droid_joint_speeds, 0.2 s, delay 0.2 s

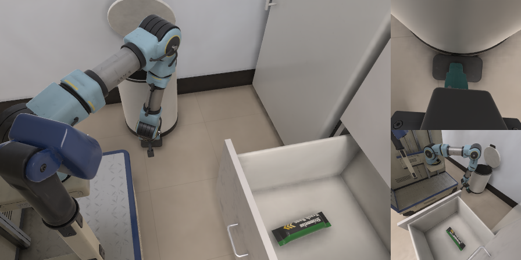R joints 52 78 5 117 -25 -37 -19, 507 -388 30, 46 -3 -89, -16 -99 -5, 0. Torso joints 137. Camera -294 -365 1064, 61 -17 -77, -23 -97 3

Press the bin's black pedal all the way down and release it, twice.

[0.01, -0.14, 0.01, 0.12, 0.00, 0.02, 0.01, 0.99, 0.001]
